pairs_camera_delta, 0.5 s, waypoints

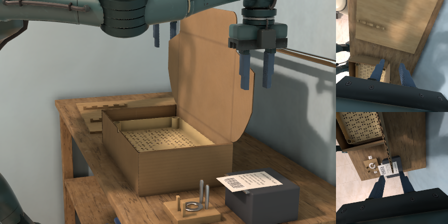R 182 -60 1101, 0 97 26, 94 -9 32, 40. L -10 -216 1665, 1 97 25, 95 -8 30, 40. Base. Camera 493, 0 -97 -26

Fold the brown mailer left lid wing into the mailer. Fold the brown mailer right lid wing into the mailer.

R: position x=-16 y=-17 z=+50 | L: position x=+19 y=+19 z=-63 rotation rx=+0.1 ry=+0.0 rz=-0.1 | base forward=+0 left=+0 turn_left=+0.0
